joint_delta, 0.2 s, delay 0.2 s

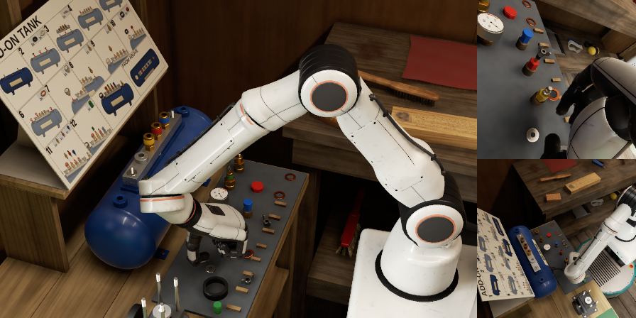R joints -10 32 106 -45 89 131, 496 -12 56, 0 2 -100, -74 -68 -2, 19, tips 24 37 154, 24 93 156, 9 62 104, -14 57 93, -30 56 84. Torso joints 490. Base. Camera 187 1088 1263, 18 -76 -63, -97 -24 1

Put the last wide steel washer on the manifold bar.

R525558426527552540499t500502500i500501500m500500500r500500500l501500500 B500500500
